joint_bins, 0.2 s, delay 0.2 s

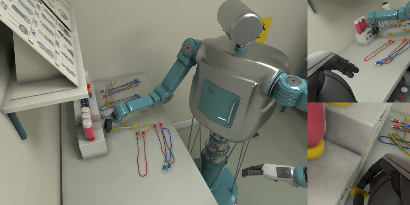R joints 26 14 -1 79 -18 -90 118, 522 -422 46, 45 2 -89, -37 -91 -20, 0, tips 14 37 105, 18 59 109, 6 45 63. L joints 85 103 -95 122 133 -53 -48, 291 327 251, -18 -34 -92, -64 75 -15, 96, tips 15 12 123, 21 -106 124, 4 -106 125. Torso joints 373. Base. Camera 884 410 978, -51 -58 -64, -75 66 0

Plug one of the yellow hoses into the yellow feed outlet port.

129 127 128 127 128 128 128 0 128 128 128 128 128 128 128 128 128 128 128 128 128 128 128 128 255 128 128 128 128 128 128 128 128 128 128 128 128 128
